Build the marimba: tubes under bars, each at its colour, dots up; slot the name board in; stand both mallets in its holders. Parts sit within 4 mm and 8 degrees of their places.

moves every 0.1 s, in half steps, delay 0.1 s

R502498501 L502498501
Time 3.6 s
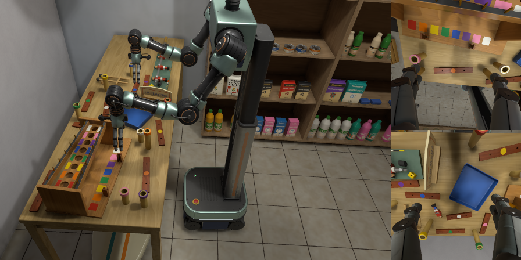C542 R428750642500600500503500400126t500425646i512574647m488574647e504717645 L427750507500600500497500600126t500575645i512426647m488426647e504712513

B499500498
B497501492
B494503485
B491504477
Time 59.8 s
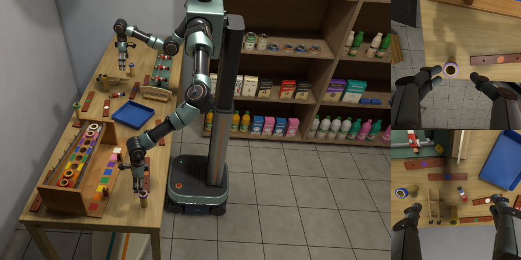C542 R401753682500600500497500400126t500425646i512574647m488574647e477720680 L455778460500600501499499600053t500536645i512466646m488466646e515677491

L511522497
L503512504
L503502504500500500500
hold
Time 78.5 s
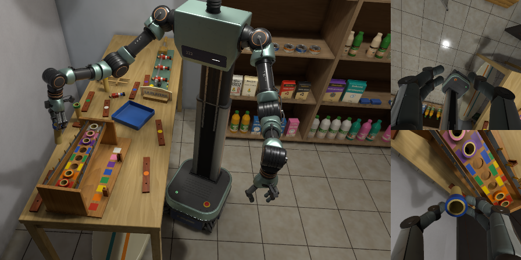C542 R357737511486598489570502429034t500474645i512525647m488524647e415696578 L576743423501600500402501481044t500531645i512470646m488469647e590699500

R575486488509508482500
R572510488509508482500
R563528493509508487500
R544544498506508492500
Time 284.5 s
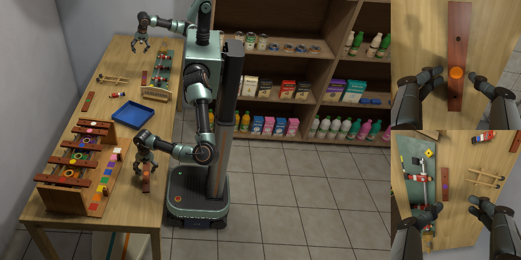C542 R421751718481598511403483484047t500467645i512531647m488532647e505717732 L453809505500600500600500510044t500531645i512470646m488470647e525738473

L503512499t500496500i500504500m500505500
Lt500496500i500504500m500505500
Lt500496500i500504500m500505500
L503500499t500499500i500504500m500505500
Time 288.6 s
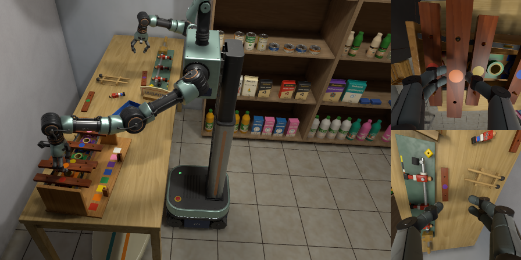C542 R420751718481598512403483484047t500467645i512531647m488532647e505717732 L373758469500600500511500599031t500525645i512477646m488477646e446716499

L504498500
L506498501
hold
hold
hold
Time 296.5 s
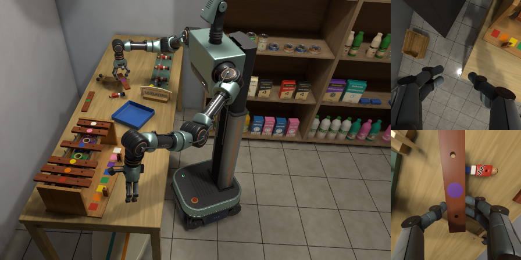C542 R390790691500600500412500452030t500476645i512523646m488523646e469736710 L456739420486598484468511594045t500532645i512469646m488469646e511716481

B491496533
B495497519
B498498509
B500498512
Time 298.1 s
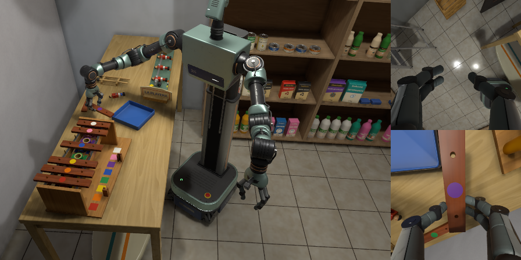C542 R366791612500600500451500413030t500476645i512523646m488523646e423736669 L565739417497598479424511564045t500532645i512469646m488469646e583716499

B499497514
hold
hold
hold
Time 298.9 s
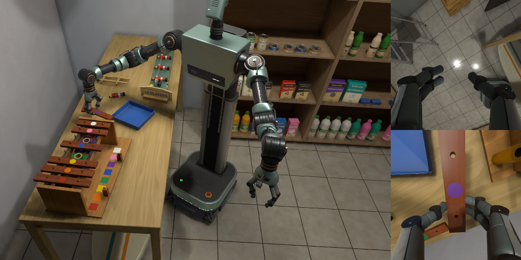C542 R366791604500600500456500410030t500476645i512523646m488523646e419736663 L575739419498598479420511559045t500532645i512469646m488469646e588716503

R499460486496518495500
R495432475493534492500
R492406464490548488500
R491394452487558486500
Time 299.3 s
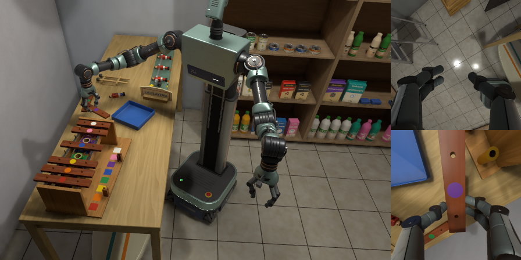C542 R365780599504600496440499420030t500476645i512523646m488523646e417734661 L575739420498598479420511559045t500532645i512469646m488469646e588716503

R493398444487564486500
R496418439489566487500
R499438429492568489500
R500458419494572490500
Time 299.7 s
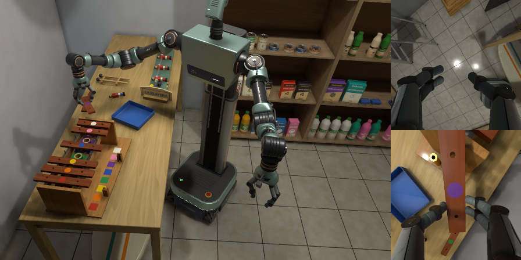C542 R363760586509598484409501458030t500476645i512523646m488523646e413730649 L575739420498598479420511559045t500532645i512469646m488469646e588716503

R503474413497572494500
R506482412498570495500
R509484412499570493500
R515486413502572492500
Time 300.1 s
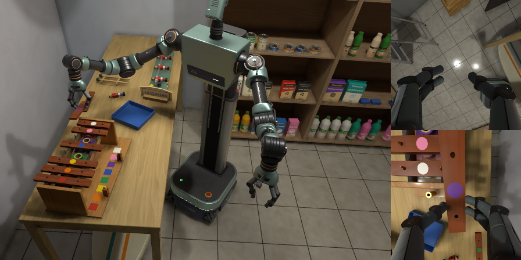C542 R364755567505597478401507510030t500476645i512523646m488523646e414731631 L575739419498598479420512559045t500532645i512469646m488469646e588716503

R520488416505572491500
R525488418507572490500
R528492422507570490500
R535496426510570490500
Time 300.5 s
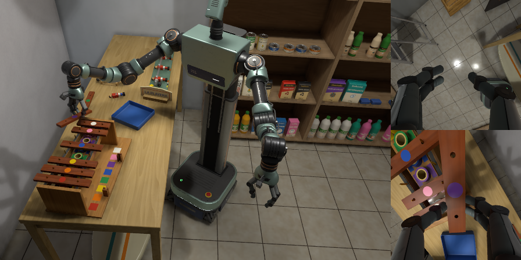C542 R368753548501598481420512559030t500476645i512523646m488523646e419729612 L575739419498598479420512559045t500532645i512469646m488469646e588716503

R541500431512570490500
R545500438514570491500
R548502439514570494500
R548500444513568498500
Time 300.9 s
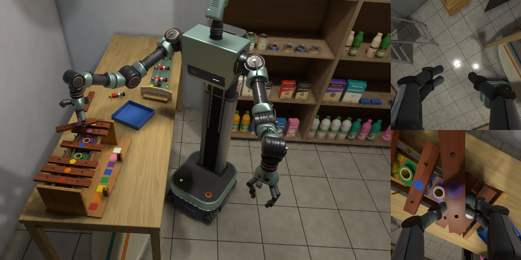C542 R376754533501600491462509592030t500476645i512523646m488523646e426724596 L575739419498598479420511559045t500532645i512469646m488469646e588716503

R548502448512564499500
R540502458509552500500
R534506470506540501500
R520514484504524502500
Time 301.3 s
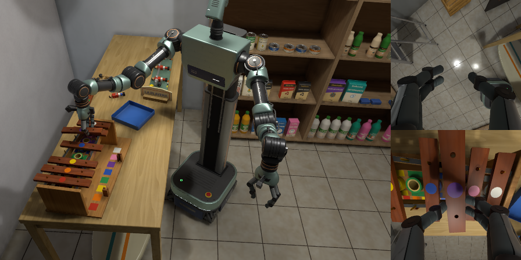C542 R386755522499600499503501600030t500476645i512523646m488523646e433717585 L575739419498598479420511559045t500532645i512469646m488469646e588716503

R509518496499510502500
R504512502
R500504504500500500500
hold
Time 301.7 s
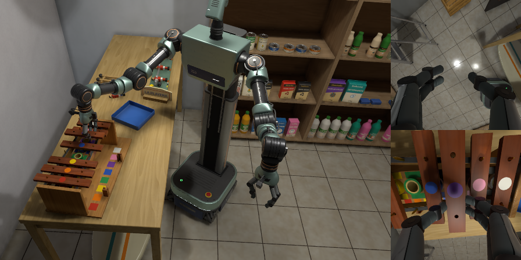C542 R388758520498600500511500599030t500476645i512523646m488523646e436718583 L575739419498598479420511559045t500532645i512469646m488469646e589717503

hold
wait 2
R502496505
R501496507
hold
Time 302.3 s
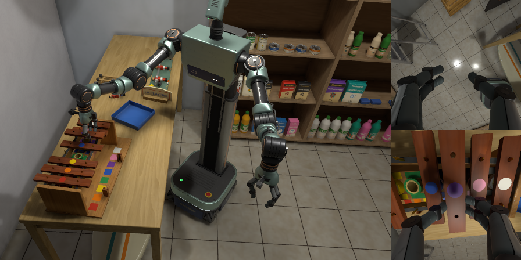C542 R387758520498600500511500599030t500476645i512523646m488523646e435717583 L575739419498598479420511559045t500532645i512469646m488469646e589716503

hold
hold
R500504504
R500512504502500501500
R501516503
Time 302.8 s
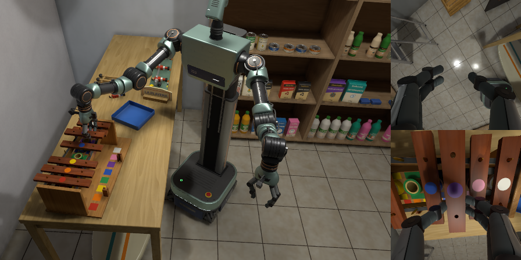C542 R387758521498600500511500599030t500476645i512523646m488523646e435718583 L575739419498598479420511559045t500532645i512469646m488469646e589716503

R503516504
R503518504
R500520504t500513496i500489497m500489497
R500514504t500505499i500496499m500496499
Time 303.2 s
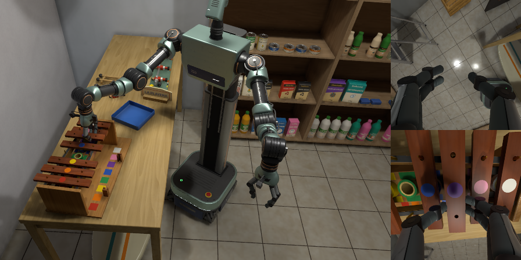C542 R387762521498600501511499599030t500476645i512523646m488523646e436719583 L575739419498598479420511559045t500532645i512469646m488469646e588716503

R502506505t500499500i500501500m500501500
Rt500498500i500502500m500502500
Rt500498500i500502500m500503500
Ri500502500m500502500
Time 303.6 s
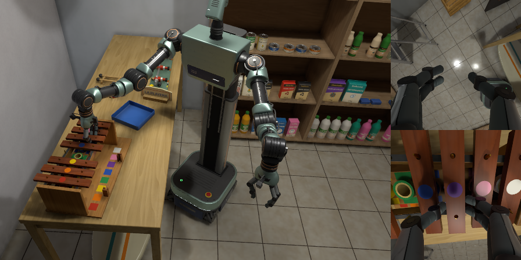C542 R387765521498600501511499599033t500474645i512524647m488524646e436719583 L575739419498598479420511559045t500532645i512469646m488469646e589716503

hold
R501496503
R501480503501502498500
R500466504
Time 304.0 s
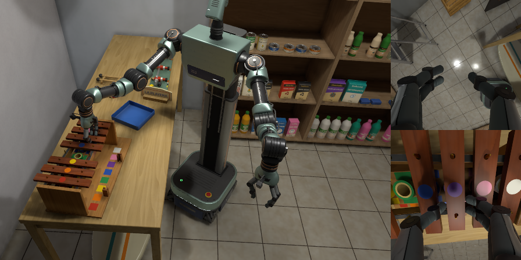C542 R387765521498600501511499599036t500473645i512526646m488526646e436719583 L575739419498598479420511559045t500532645i512469646m488469646e589716503

R491462513498496499500
R478466524496488498500t500496500i500504500m500504500
R459474546495476497500t500494500i500505500m500505500
R440480570493464496500i500505500m500505500
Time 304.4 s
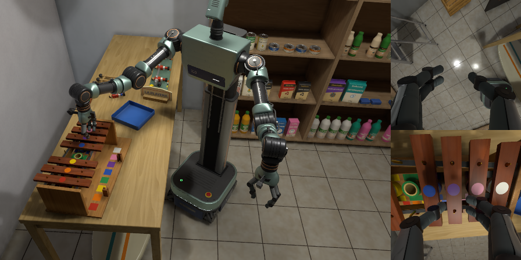C542 R385757522499600500508500600038t500472645i512527646m488527646e434717584 L576739419498598479420511559045t500532645i512469646m488469646e588716503

R428488589491456495500
R427494599487450495500
R435502606484450496500
R439508610484452496500
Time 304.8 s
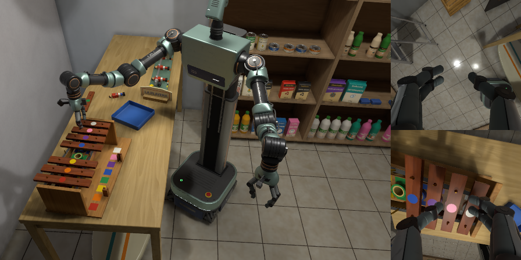C542 R371755539503600494476507597047t500467645i512532647m488532646e424721597 L575739419498598479420511559045t500532645i512469646m488469646e589716503

R448516615486452497500
R457522615489454499500
R467528614494456499500
R471532614497460501500
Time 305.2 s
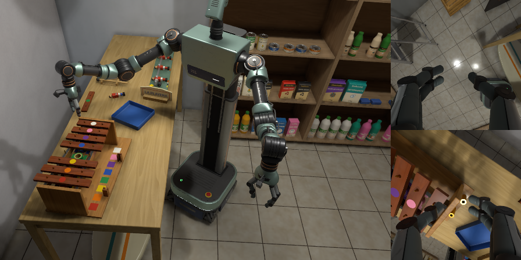C542 R359758563509599485444517581048t500467645i512532647m488532646e415726618 L575739420498598479420511559045t500532645i512469646m488469646e588716503

R475538611501462503500
R479542611505464503500
R481544612507466504500
R482546610505466503500
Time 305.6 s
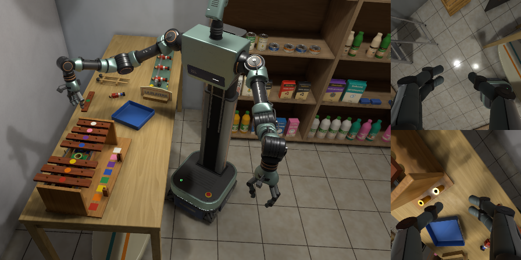C542 R353767588512599489423516561048t500467645i512532647m488532646e412728636 L575739420498598479420511559045t500532645i512469646m488469646e588716503

R482546610504466505500
R481548612503468506500
R481548612501468507500
R483548609501466507500
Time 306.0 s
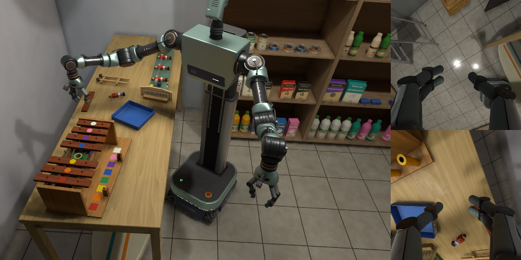C542 R348778612510599495409511540048t500467645i512532647m488532646e412727654 L575739419498598479420511559045t500532645i512469646m488469646e588716503

R486548608501466507500
R486550608501468507500
R486550608501470507500
R487550602502472508500
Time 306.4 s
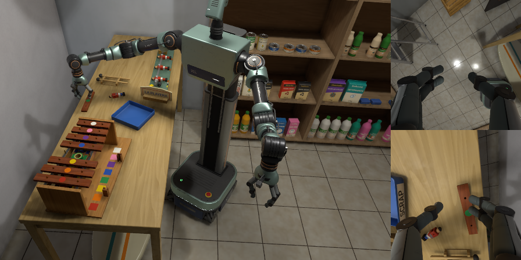C542 R344789636506600497402506517048t500467645i512532647m488532646e414723669 L575739420498598479420511559045t500532645i512469646m488469646e588716503

R488548582502480508500
R491544559503488506500
R497538530503494504500
R502528510
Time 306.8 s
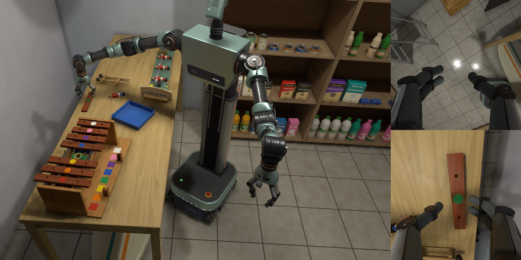C542 R341800654501600500400501502048t500467645i512532647m488532646e415722673 L575739420498598479420511559045t500532645i512469646m488469646e588716503

R504516502
hold
hold
hold
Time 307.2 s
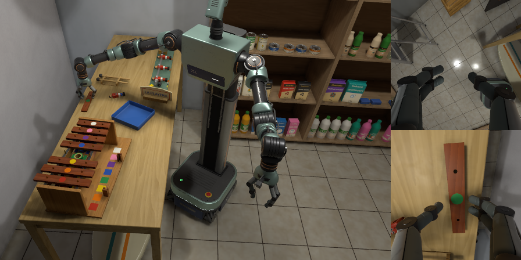C542 R341804655501600500400501501048t500467645i512532647m488532646e416725671 L575739419498598479420511559045t500532645i512469646m488469646e588716503

hold
hold
R504496497
hold
hold
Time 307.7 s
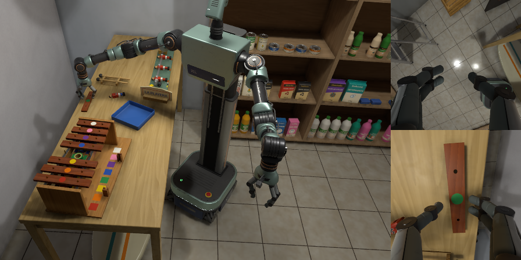C542 R341804655501600500400501501048t500467645i512532647m488532646e416725671 L575739420498598479420511559045t500532645i512469646m488469646e588716503

hold
R500514500499498502500
R498530499t500504500i500496500m500496500
R499532497t500505500i500495500
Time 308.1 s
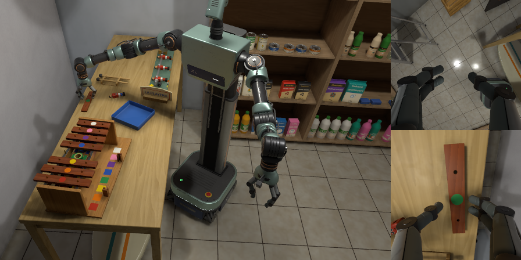C542 R341805655500600500400500500048t500467645i512532647m488532646e416726671 L575739420498598479420511559045t500532645i512469646m488469646e588716503

R501526498t500505500m500496500
R502514501t500505500i500495500m500496500
R504504502t500505500i500495500m500496500
Rt500505500i500495500m500496500
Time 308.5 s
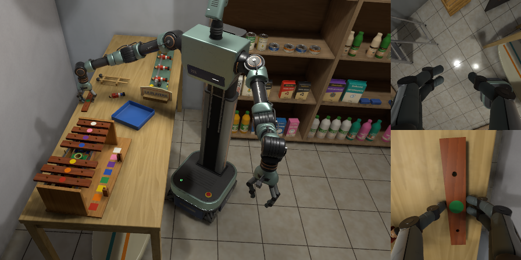C542 R340811654500600500400500500038t500472645i512527646m488528646e416729665 L575739419498598479420511559045t500532645i512469646m488469646e588716503

Rt500505500i500495500m500496500
Rt500501500i500499500m500499500
Rt500506498i500496499m500496499
Rt500511496i500492497m500492498
Rt500515495i500489497m500490497
R504496502m500490497
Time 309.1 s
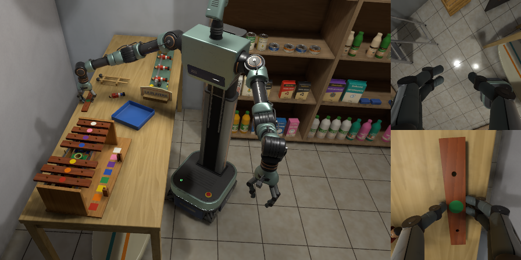C542 R340811654500600500400500500032t500476645i512525647m488525646e416729665 L575739420498598479420511559045t500532645i512469646m488469646e588716503

R504482502i500489497m500489497
R504464497i500488497
R507446488
R512436477
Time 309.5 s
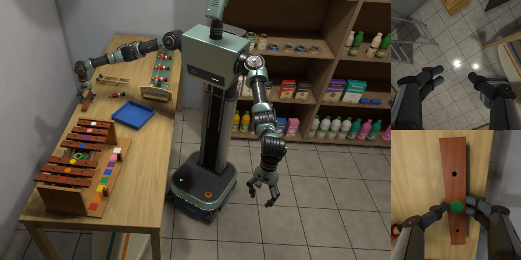C542 R340808654500600500400500500031t500477645i512524646m488524646e416727668 L575739420498598479420511559045t500532645i512469646m488469646e588716503

R516446479
R513462484
R506480492
hold
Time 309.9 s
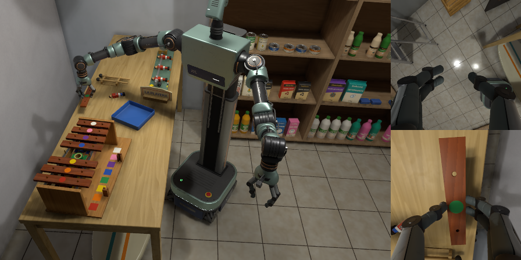C542 R343798649500600500400500500031t500477645i512524646m488524646e416720676 L575739420498598479420511559045t500532645i512469646m488469646e588716503

hold
hold
R504496502 B501501501
B507506506
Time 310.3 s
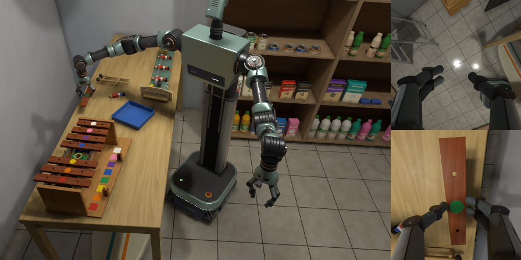C542 R342797649500600500400500500031t500477645i512524646m488524646e416720676 L575739420498598479420511559045t500532645i512469646m488469646e588716503

B519515515
B531524525
B539531531
B540532532
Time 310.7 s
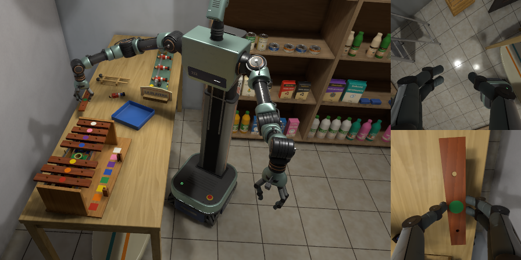C542 R343797633500600499400500496031t500477645i512524646m488524646e415720661 L584737414499597478418512556045t500532645i512469646m488469646e594716496

B535529529
B526521522
B512510511
hold
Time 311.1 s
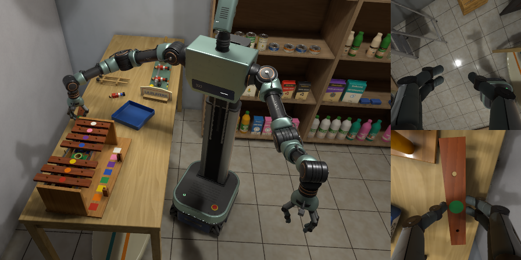C542 R346797593500600501401500487031t500477645i512524646m488524646e415720631 L606741394501598479413511549045t500532645i512469646m488469646e608716481

hold
hold
hold
hold
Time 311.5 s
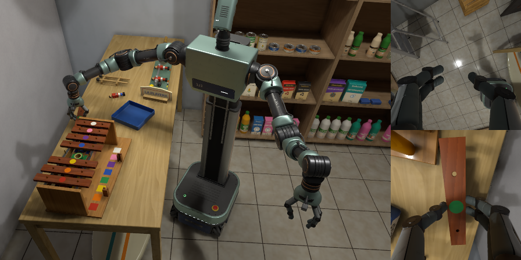C542 R346797594500600500401500487031t500477645i512524646m488524646e415719630 L607738398501598478413512548045t500532645i512469646m488469646e609716481

hold
hold
hold
hold
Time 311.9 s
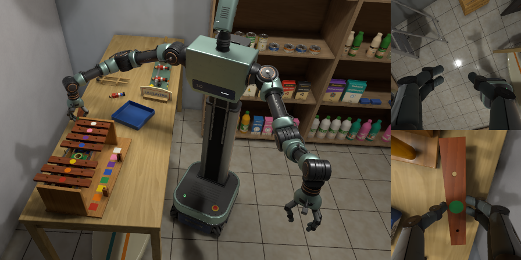C542 R346797592500600500401500486031t500477645i512524646m488524646e415720629 L607739396501598479413511548045t500532645i512469646m488469646e609716481

R500480491496498498500
R500460475494498494500
R498432461489496492500
R496410448482496491500
